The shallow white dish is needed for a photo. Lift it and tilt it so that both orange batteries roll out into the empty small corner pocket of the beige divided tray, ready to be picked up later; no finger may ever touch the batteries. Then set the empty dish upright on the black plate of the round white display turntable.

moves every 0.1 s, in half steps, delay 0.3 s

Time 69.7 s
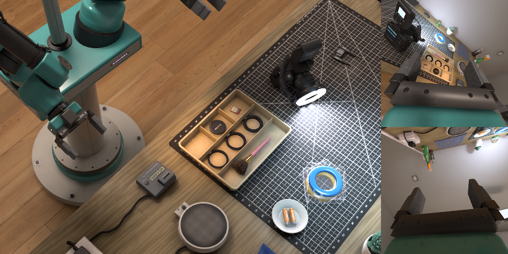C558 R440832439571538441564500577094 L524811543573528438453456424094

hold
R506504500498500502500
R518508499496498504500
R540516499493494511500
R564526497489490517496
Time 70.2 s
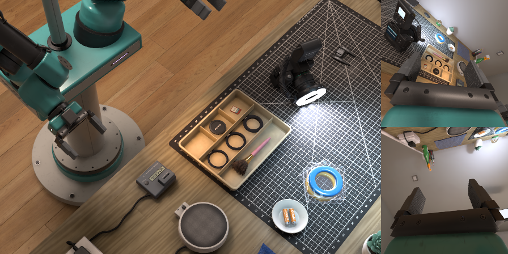C558 R440832439571538441564501577094 L524811543573528438453456424094

R586534495486488521500
R596538495484486523491
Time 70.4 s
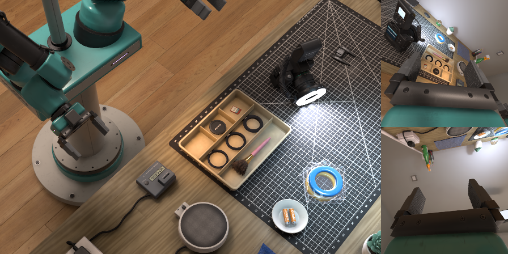C558 R444834439571539441562505578094 L524811543573528438453456424094

R602540496482484523500
R600540496482484523490
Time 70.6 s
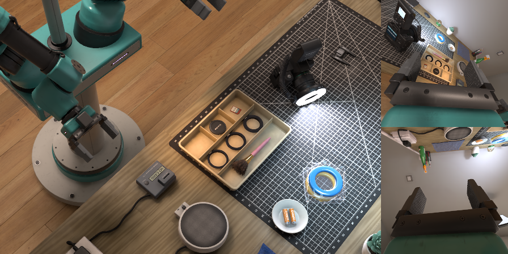C558 R450836439571541442559511580090 L524811543574528438453456424094

R602542496482486525500
R602540494482486525489
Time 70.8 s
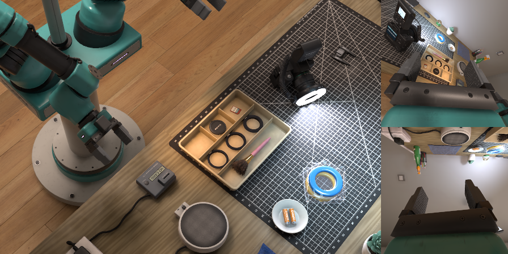C558 R464842438570544444551525582081 L524811543574528438453456424094

R602540496482484525500
R600540496484484525489
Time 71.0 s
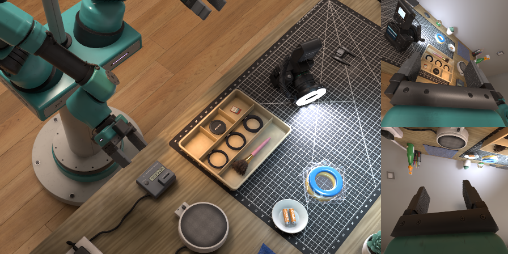C558 R472845438569546444545532583071 L524811543574528438453456424094

R600542494482484525500
R600540494482484523489
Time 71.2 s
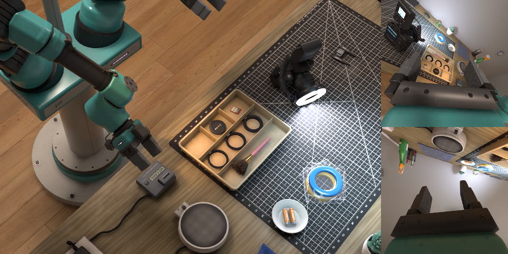C558 R486851437567550445535544583061 L524811543574528438453456424094

R600540494482484523500
R598538494482486525489
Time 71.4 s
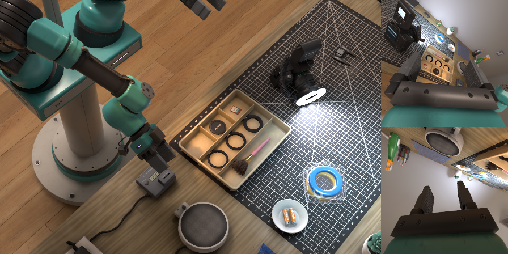C558 R494854437566552446528550582051 L524811543574528438453456424094

R600540494482484525500
R602540494482484525490
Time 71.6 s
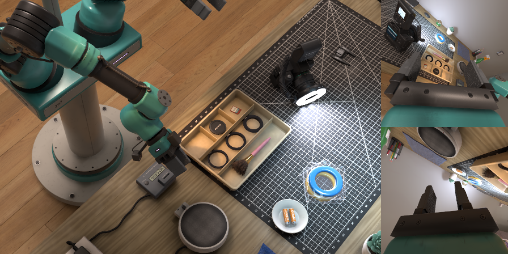C558 R508860436564555446516560579041 L524811543574528438453456424094

R600540494482484525500
R600540494482484525497
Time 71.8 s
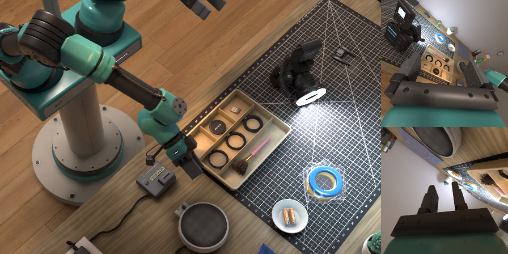C558 R516863435562557445508564576031 L524811543574528438453456424094

R598538492482484523500
R600540492482484523500
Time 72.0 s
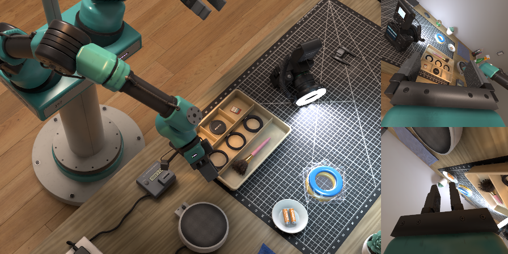C558 R530869435559559445494571571022 L524811543574528438453456424094

R598540492482484523500
R596538493482484523500
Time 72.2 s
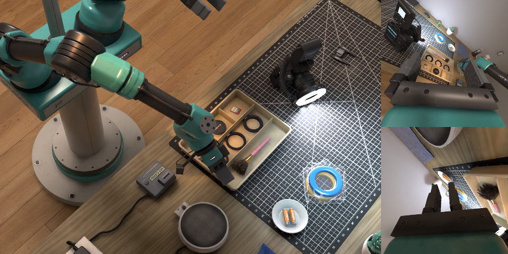C558 R538872434557561445486573567019 L524811543574528438453456424094

R584532493484488521500
R564526495487490517500
